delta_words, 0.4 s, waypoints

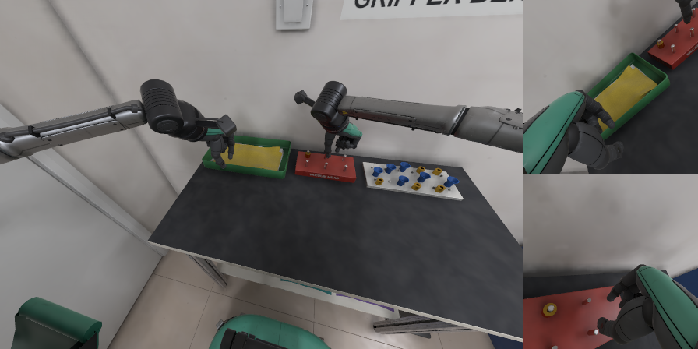R 209 366 433, 0 100 0, 82 0 57, 15, tips 15 26 124, 15 68 126, 6 43 74, -10 40 66, -22 39 59. L -112 317 358, 0 100 0, -36 0 -93, 12, tips 15 -27 124, 15 -66 126, 6 -43 74, -10 -40 66, -21 -39 60. Base. Head 14 35. Camera 446, -4 73 68, 100 5 0

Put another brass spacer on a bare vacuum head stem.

R right 127 down 20 near 77 cw 9 close 1t500500500i500499500m500500500r500500500l500500500 L right 0 tipaway 0 open 1t500500500i500500499m500500500r500500499l500500500 B500500500
